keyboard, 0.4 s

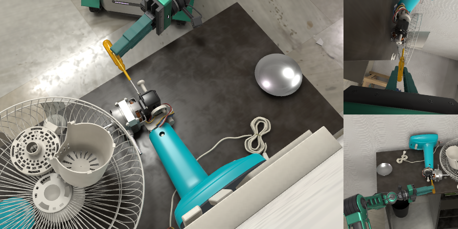R -135 820 467, -69 7 -72, 3 -99 -13, 17. Camera 901, 0 94 35, 100 0 0

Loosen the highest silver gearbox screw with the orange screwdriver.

> a3 r2 w2 i10 e3 l17 x17
